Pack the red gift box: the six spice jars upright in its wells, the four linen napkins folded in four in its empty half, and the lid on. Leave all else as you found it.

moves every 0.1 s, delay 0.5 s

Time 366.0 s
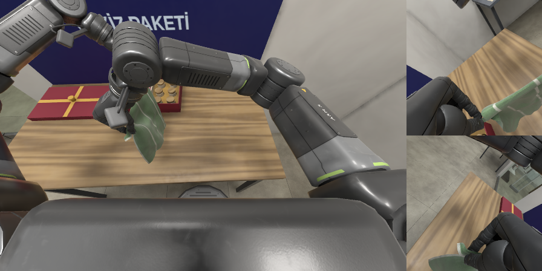C561 R449584296500600500400500499000t515539626i517552626m506545562r490543556l478542551e545560314 L448584349500600500400500498000t515461626i517449626m507455562r490457556l478458551e384549288 E500560

hold
hold
hold
R505503498e504498501 L505502499
R509507498e510496502 L509506499
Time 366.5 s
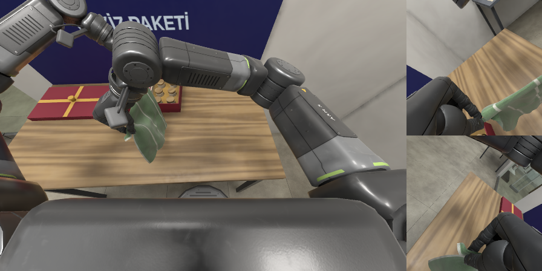C561 R449584296500600500400500499000t515539626i517552626m506545562r490543556l478542551e545560314 L448584349500600500400500498000t515461626i517449626m507455562r490457556l478458551e384549288 E500560

R515512498e518495503 L515512500
R519515498 L518515501
R521517498 L521517501
R521518499 L521517500
R522518499 L522517500
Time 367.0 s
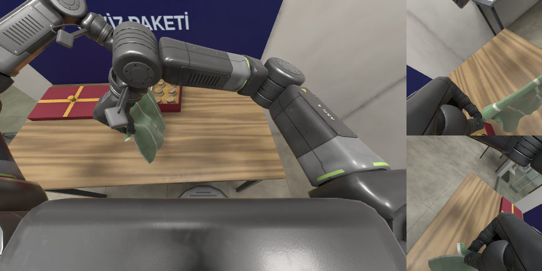C561 R449584296500600500400500499000t515539626i517552626m506545562r490543556l478542551e546560314 L448584349500600500400500498000t515461626i517449626m507455562r490457556l478458551e384549289 E500560

R522518498 L522517499
R523517499 L523518499501500500500e508505507
R523517499 L523517500e509504508
R524517499 L524517500
R524518499e523518493 L524518500
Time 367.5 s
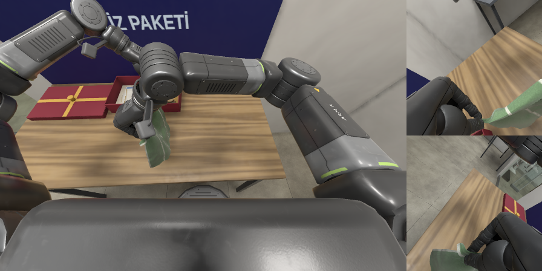C561 R458592295500600500400500499000t515539626i517552626m506545562r490543556l478542551e558563315 L457592350499600500400499498000t515461626i517449626m507455562r490457556l478458551e388553293 E500560

R524517499e523518491 L524516500
R523517499 L523516500
R523517499 L523517500
R523517499 L523517499
R524517499 L524516500
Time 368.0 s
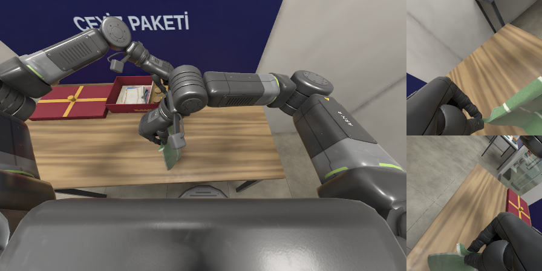C561 R468601295500600500400500499000t515539626i517552626m506545562r490543556l478542551e568568313 L467601350499600500400500498000t515461626i517449626m507455562r490457556l478458551e392555296 E500560

R524516500 L524516499
R524516500 L524517499
R524517500 L523516499
R524517499 L523516500e517506509
R524516499 L524516500e518505509
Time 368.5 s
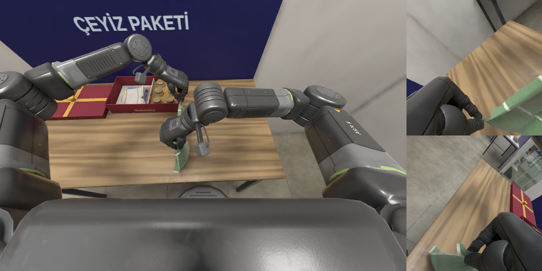C561 R480610295500600500400500499000t515539626i517552626m506545562r490543556l478542551e580576308 L479610351500600500400500498000t515461626i517449626m507455562r490457556l478458551e398560301 E500560

R523516499 L524516500
R523516499 L524515499
R523516500 L523515499
R523515500 L522515499
R520514500 L520514500
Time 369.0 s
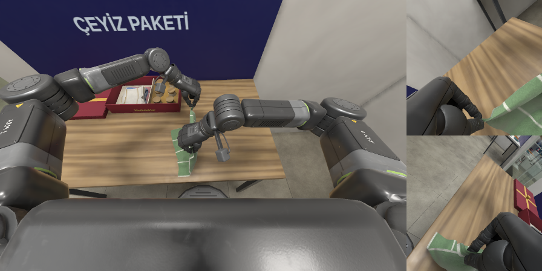C561 R491619296500600500400500499000t515539626i517552626m506545562r490543556l478542551e593580301 L490619351500600500400500498000t515461626i517449626m507455562r490457556l478458551e406564305 E500560

R518513499 L518512500
R517512499 L517512499
R518511499 L517512500
R517511499 L518511499
R517511500 L518511499e517504503
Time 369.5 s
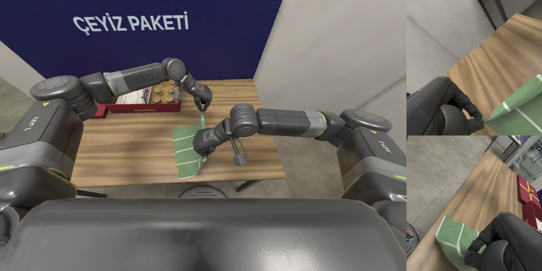C561 R504628296500600500400500499000t515539626i517552626m506545562r490543556l478542551e606582291 L503628351500600500400500498000t515461626i517449626m507455562r490457556l478458551e417569309 E500560

R517512500 L517511499
R517512500 L516510500
R514509499 L513509499
R510506499 L510506500
R505503499 L505503499
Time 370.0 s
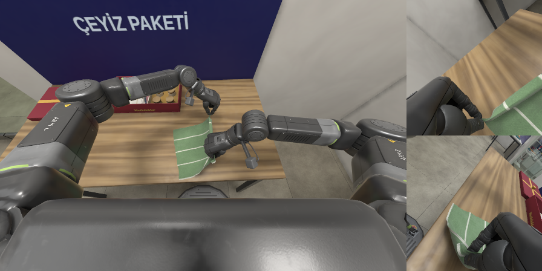C561 R512634296500600500400500499000t515539626i517552626m506545562r490543556l478542551e612582285 L511634351500600500400500498000t515461626i517449626m507455562r490457556l478458551e424572311 E500560

hold
hold
hold
hold
hold
